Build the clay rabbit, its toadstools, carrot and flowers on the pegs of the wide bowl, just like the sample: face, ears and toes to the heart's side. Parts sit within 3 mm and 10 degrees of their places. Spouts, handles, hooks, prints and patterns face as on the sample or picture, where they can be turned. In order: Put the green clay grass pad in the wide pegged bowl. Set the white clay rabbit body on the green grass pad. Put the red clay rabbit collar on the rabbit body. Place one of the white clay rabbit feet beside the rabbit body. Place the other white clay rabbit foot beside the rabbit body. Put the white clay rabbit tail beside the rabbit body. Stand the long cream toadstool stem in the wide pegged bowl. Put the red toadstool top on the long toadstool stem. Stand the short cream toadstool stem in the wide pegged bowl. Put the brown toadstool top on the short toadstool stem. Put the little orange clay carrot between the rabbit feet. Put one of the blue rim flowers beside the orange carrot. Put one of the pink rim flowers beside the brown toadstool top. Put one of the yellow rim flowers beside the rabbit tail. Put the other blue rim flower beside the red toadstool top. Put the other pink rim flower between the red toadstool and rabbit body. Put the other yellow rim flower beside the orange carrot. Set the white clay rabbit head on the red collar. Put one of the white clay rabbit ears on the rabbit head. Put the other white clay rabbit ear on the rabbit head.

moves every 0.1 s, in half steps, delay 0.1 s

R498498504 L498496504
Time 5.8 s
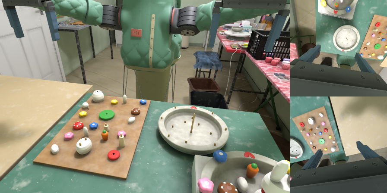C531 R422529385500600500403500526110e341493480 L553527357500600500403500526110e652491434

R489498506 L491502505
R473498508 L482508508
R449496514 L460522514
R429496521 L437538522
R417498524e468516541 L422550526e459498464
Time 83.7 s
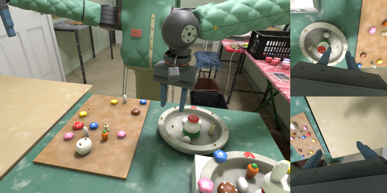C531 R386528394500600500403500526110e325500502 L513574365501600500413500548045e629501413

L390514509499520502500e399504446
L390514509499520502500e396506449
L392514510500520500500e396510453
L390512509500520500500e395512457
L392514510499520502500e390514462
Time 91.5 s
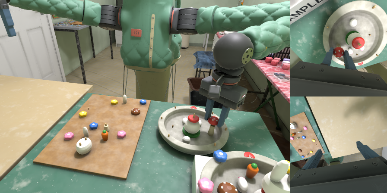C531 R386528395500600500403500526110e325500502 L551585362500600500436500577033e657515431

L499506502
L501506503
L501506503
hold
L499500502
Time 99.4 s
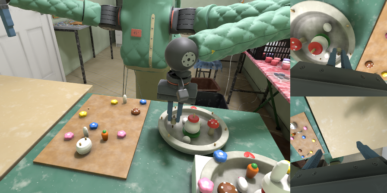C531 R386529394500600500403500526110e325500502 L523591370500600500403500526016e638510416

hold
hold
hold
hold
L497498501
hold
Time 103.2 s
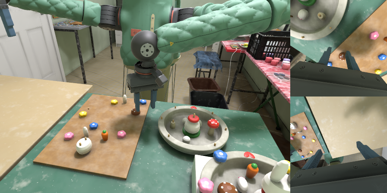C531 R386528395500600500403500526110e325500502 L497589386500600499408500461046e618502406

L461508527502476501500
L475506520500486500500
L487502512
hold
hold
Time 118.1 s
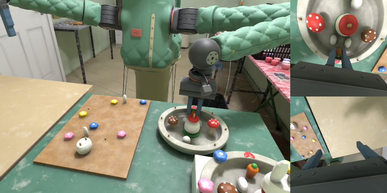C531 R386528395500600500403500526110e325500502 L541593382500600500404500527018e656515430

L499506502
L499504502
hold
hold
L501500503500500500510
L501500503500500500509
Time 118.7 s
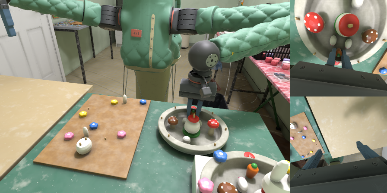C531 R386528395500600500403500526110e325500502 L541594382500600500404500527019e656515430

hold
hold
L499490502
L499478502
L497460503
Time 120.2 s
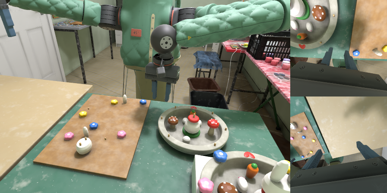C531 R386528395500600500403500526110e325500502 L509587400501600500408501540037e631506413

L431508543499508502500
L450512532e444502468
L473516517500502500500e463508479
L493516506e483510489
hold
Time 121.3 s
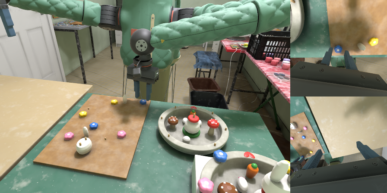C531 R386528395500600500403500526110e325500502 L497591407500600500410501543037e619506406

hold
L504498502
hold
hold
L502506501
L501514503
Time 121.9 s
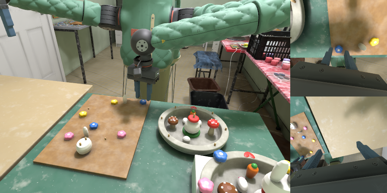C531 R386528395500600500403500526110e325500502 L498592407500600500410501543037e620506406

L501518503
L501518503
L502514501
L502508501
L502504501
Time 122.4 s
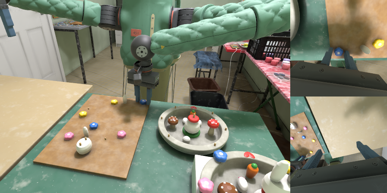C531 R386528395500600500403500526110e325500502 L497597407500600500410500543037e619509406

hold
hold
L501496503500500500482
hold
L502498501
hold
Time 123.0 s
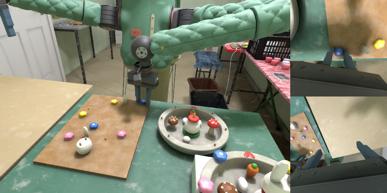C531 R386528395500600500403500526110e325500502 L497597407500600500410501543026e619509405

L502496501
L502486501499500502492
L504472500499502502500
L521466491500510500500
L538466481500518500500e531492519
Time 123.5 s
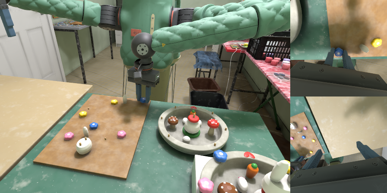C531 R386528395500600500403500526110e325500502 L499592406500600500411500546026e622507407

L550472473500528500500e544498525
L553478470500534500500e544504525
L554482468500538500500
L554482468500538500500
L556484469500538500500
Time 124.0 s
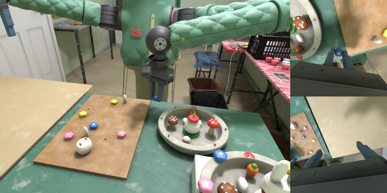C531 R386528395500600500403500526110e325500502 L512587397499600500430500571026e636508415

L556486469500538500500
L553488470498538499500
L551492471499534497500e529510518
L539502479501524498500e517506511
L522510488500512500500
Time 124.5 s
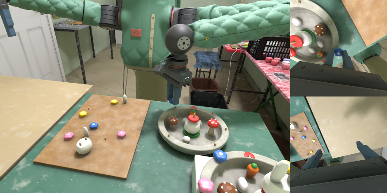C531 R386528395500600500403500526110e325499502 L526585390500600500455500589026e646511422

L511508494
hold
hold
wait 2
L499498502500502500500
L497498503
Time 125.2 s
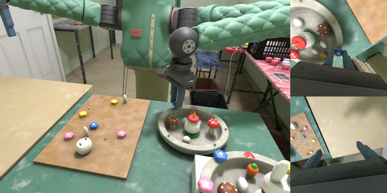C531 R386528395500600500403500526110e325499502 L527587389500600500457500590026e647511423

hold
hold
hold
L501498503500498500500
L503500503500496500500
L503504503500496500500
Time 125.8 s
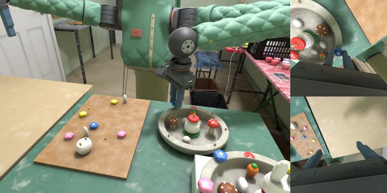C531 R386528395500600500403500526110e325499502 L527587389500600500456500590026e647511423

L501506503
L499506502
L500506500
L501508503
L501508503
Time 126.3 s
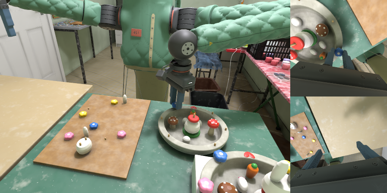C531 R386528395500600500403500526110e325499502 L527589389500600500455500589026e647513422

L501504503
hold
hold
L501498503500498500510
L501498503500498500509
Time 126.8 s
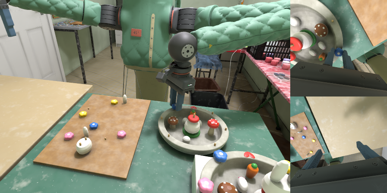C531 R386528395500600500403500526110e325499502 L527590389500600500455500589026e647513422

L501498503500500500500
hold
L499496502
L499484502
L496472498
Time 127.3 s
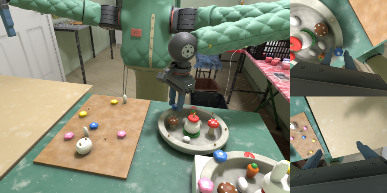C531 R386528395500600500403500526110e325499502 L527589389500600500455500589035e647513422

L479468487500502500500
L457472474500504500503e450482464
L434486460500506500500e425482450
L418500451500510500500e410488441
L412512447500512500500
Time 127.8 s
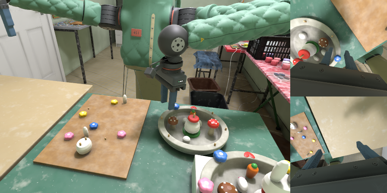C531 R386529395500600500403500526110e325500502 L514585380500600501459499591038e634508414

L412514445497510501500
L412514447497510501500
L412512447497510501500e398510449
L414514445500510500500e398512454
L423514451500510500500e406516461
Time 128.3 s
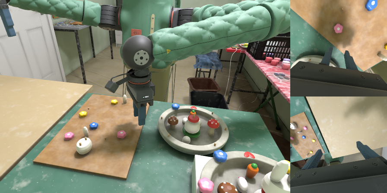C531 R386528395500600500403500526110e325499502 L490589365500600500468500595038e609509401

L442510463e425516472
L464506477
L487500490
hold
hold
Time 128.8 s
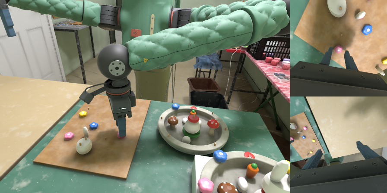C531 R386528395500600500403500526110e325499502 L481591359500600500470500596038e599511397

hold
hold
hold
hold
L504498502
hold
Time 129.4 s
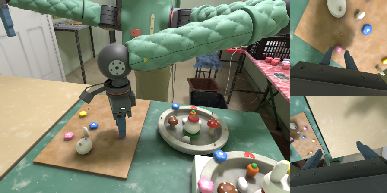C531 R386528395500600500403500526110e325500503 L481591359500600500471500596038e599511397

L504498502
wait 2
L502504501
L502512501499502502500
L501516503
L501518503
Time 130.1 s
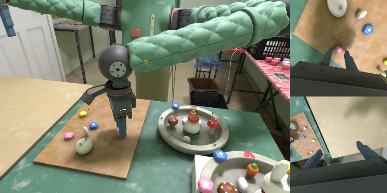C531 R386528395500600500403500526110e325500502 L481593359500600500471500596038e600512397

L502514501
L502510501
L502504501
hold
hold
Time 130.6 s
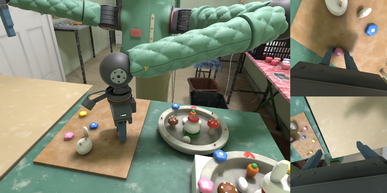C531 R386528395500600500403500526110e325500503 L481597359500600500471500596038e599514397

L504496502500500500481
hold
hold
hold
L501492503
L501482503500500500492
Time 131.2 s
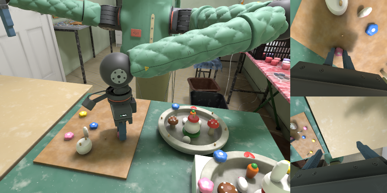C531 R386528395500600500403500526110e325500503 L481597359500600500471500596026e599514397

L511472505
L526466511e517490507
L548464520e535484514
L570468529
L585472535
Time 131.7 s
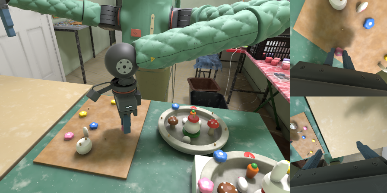C531 R386528395500600500403500526110e325499502 L488589362500600500471500596026e609509401

L591476537
L587480536501498498500e573500534
L579486534e564502533
L562496528e550510525
L537506515500500500500e525512512
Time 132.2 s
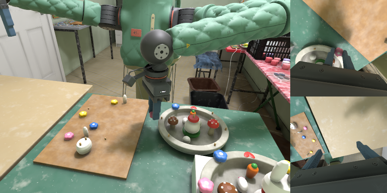C531 R386528395500600500403500526110e325500503 L510585372500600500471500596026e630509411

L517508507
hold
hold
hold
hold
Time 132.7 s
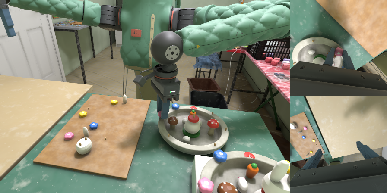C531 R386528395500600500403500526110e325500502 L513586373500600500470500596026e632510412

hold
hold
L499498502
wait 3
L502498501
L504502502
L503504503
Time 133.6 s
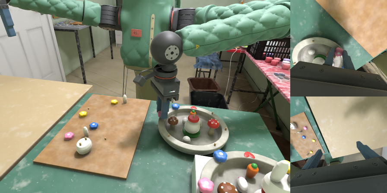C531 R386528395500600500403500526110e325500502 L513587373500600500471500596026e632510412

L503506503
L502506501
L502506501
L501506503
L501508503
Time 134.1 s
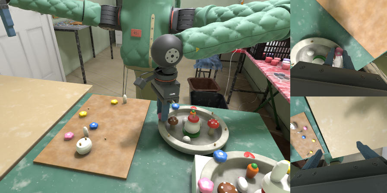C531 R386528395500600500403500526110e325500502 L513589373500600500471500596026e632511412

L501506503
hold
hold
L501498503500500500510
L501498503500500500509
hold
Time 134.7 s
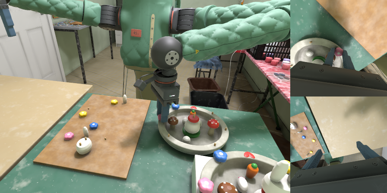C531 R386528395500600500403500526110e325500502 L513590373500600500471500596036e632512412

hold
L502496501
L501484503
L495470507500498500500
L476464521500492500500
L453464535500484500503e456476480
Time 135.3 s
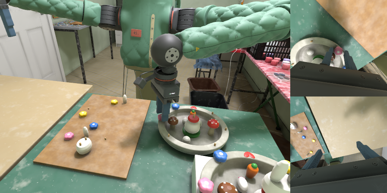C531 R386528395500600500403500526110e325500502 L512586374500600500469500595035e631510412

L432478550500476500500e440476471
L418492564500468500500e428486464
L411502569500464500500e416488461
L409504569500464500500e414488462
L414504568502464501500e410492465
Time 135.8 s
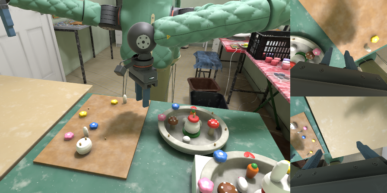C531 R386529395500600500403500526110e325500502 L492583389500600499445501584038e612503404

L414506568501464503500e407494468
L419514562499466502500e408498471
L427522557500470500500e414504473
L454526539502480501500
L478528521501490503500
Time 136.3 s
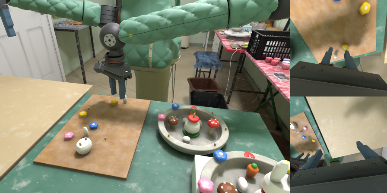C531 R386528395500600500403500526110e325499502 L470588405501600500423501564038e591501397

L495518507499496502500
hold
hold
hold
L502504501
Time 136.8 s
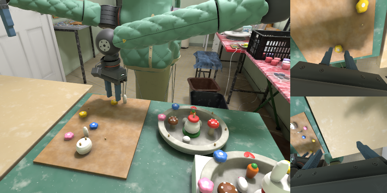C531 R386528395500600500403500526110e325499502 L468591406500600500421500561038e590503397

L502512501
L502518501
L502518501
L502514501
L502508501
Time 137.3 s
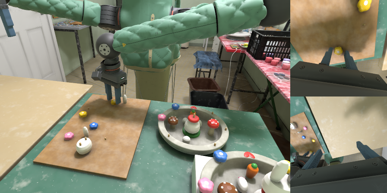C531 R386528395500600500403500526110e325499502 L468596406500600500421500561038e589505396

L502504501
hold
hold
L502496501500500500481
hold
hold
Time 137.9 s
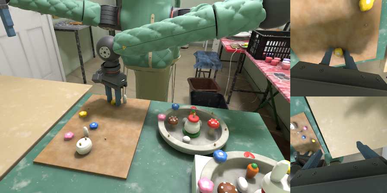C531 R386528395500600500403500526110e325499502 L468597406500600500421500561038e589506396

hold
L502496501
L502486501
L504474500500500500492
L516468487e513490505
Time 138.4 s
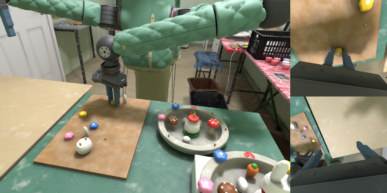C531 R386528395500600500403500526110e325499502 L468595406500600500421500561026e590505396

L532470470e527492509
L549476449e547502511
L561480434500498500500e557510513
L568484429e559512515
L569486427e556512516
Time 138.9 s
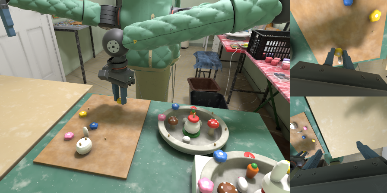C531 R386528395500600500403500526110e325499502 L479589394500600500420500561026e604503400

L570486423e550512516
L570486425e548514515
L570486425500498500500e541514515
L570488425e538516513
L570488425e536516513
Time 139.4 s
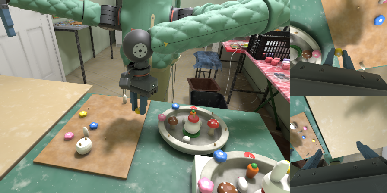C531 R386528395500600500403500526110e325500503 L498586373500600501420499560026e619506406

L570488425e530516510
L566492430e522512509
L559496436
L542504457
L522512477
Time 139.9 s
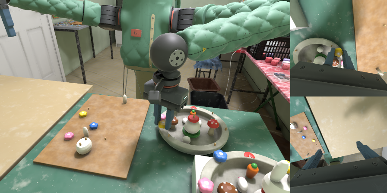C531 R386528395500600500403500526110e325500502 L515585354500600501420499560026e627508410

L509510493
hold
hold
hold
L499496502
hold
